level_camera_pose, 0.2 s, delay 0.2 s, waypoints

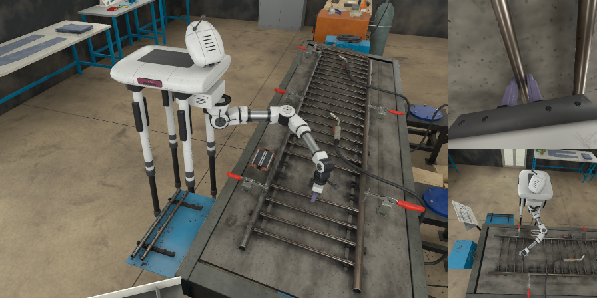R 457 1243 1294, -10 99 4, -35 0 -94, 20. Base. Camera 1248, -1 58 81, 100 1 0
R614811573490599504465500406020 B500500500

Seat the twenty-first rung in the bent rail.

R613812574489599505465501406000
